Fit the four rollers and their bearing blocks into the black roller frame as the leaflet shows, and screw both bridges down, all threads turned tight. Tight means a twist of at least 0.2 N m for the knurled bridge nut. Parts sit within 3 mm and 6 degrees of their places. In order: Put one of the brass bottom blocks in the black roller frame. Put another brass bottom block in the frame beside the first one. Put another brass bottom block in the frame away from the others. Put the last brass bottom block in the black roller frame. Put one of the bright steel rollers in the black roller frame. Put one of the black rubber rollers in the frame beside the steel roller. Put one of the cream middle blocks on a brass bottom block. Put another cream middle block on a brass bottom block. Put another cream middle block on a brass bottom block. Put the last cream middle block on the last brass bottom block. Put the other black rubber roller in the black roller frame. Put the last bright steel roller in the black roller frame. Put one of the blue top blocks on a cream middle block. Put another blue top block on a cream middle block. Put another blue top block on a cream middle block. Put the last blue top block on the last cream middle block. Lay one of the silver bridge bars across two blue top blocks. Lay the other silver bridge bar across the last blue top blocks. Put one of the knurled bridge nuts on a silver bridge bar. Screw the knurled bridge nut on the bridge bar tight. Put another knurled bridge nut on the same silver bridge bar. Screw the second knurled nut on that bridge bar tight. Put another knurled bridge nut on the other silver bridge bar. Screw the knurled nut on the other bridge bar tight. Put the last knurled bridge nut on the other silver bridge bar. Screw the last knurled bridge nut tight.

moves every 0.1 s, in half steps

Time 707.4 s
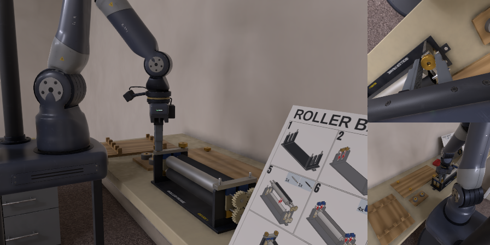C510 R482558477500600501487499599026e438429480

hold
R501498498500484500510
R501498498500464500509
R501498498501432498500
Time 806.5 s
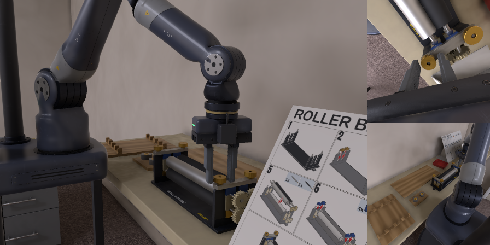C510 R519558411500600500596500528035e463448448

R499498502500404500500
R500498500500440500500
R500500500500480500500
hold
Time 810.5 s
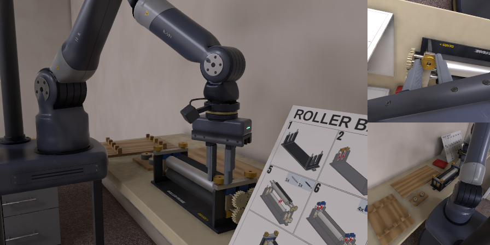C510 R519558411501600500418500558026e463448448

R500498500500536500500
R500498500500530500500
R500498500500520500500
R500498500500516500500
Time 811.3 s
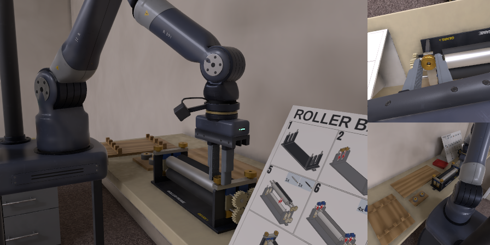C510 R519558411501600500442500582026e463448448

R500498500500518500500
R500498500500518500500
R500498500500518500500
R500498500500516500500
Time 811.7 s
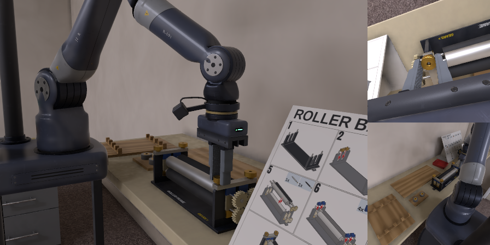C510 R519558411501600500453500589026e463448448

R500500500500494500500
hold
hold
hold
hold
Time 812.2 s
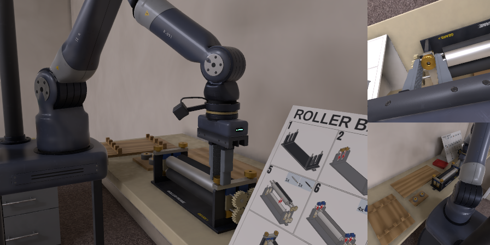C510 R519558411500600500452500588026e463448448

R498500499500498500510
R498500499500498500509
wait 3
R499498502
hold
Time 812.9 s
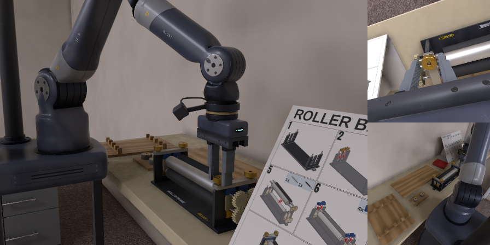C510 R519558411500600500451500587035e463448448

hold
hold
R498500501500484500500
R498500501500464500500
R500498500500438500500
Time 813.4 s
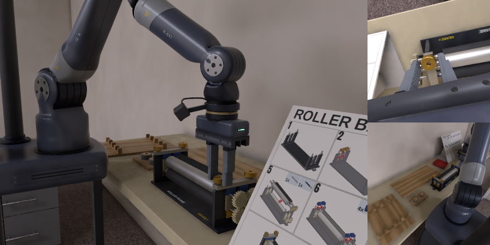C510 R519558411500600500440500580035e463448448

R500498500501416498500
R499500502501406498500
R498498501500402500500
R498498501498402499500
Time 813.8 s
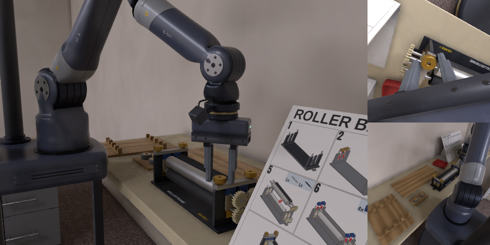C510 R519558411501600501406500533035e463448448

R500498500500402500500
R500500500500404500500
R499500502501402498500
R498498501501402498500
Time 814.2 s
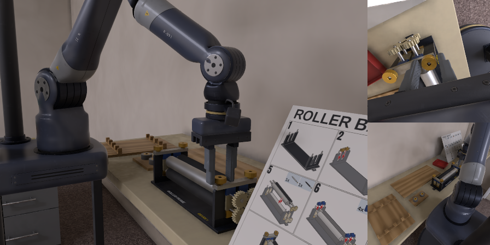C510 R519558411501600500413501451035e463448448

R498498499500404500500
R500500500500404500500
R499500502500402500500
R498500501500400500500
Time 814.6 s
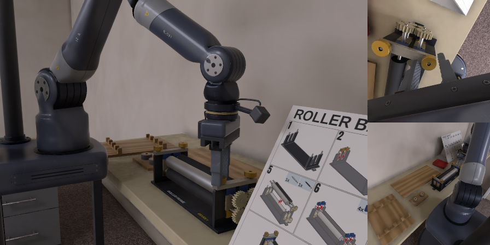C510 R519558411500600501468501405035e463448448

R498498501498400499500
R500498500498404499500
R500498500500410500500
R499500502500444500500
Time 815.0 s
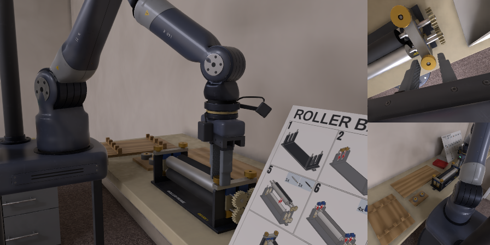C510 R519558411500600500540500408035e463448448

R499500502500482500500
hold
hold
R498498499500516500465
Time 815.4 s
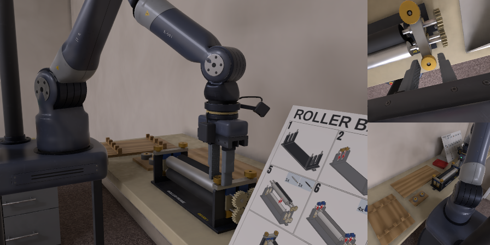C510 R519558411500600500547500412035e464448448

R498498499500534500500
R499498502500550500500
R500498500500560500500
R500500500500566500500
